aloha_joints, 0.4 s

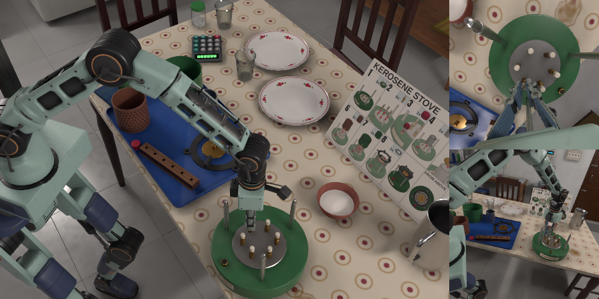R joints -21 49 -13 83 13 49 -14, 593 127 875, 0 0 -100, 31 -95 0, 12. Torso joints 370. Base. Camera 803 -515 1958, -26 60 -76, 93 38 -2
[-0.372, 0.850, -0.232, 1.453, 0.234, 0.861, -0.246, 0.09, 0.370, 0.000, 0.000, 0.000]

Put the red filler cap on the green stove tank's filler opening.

[-0.373, 0.842, -0.233, 1.455, 0.233, 0.867, -0.245, 0.16, 0.370, 0.000, 0.000, 0.000]
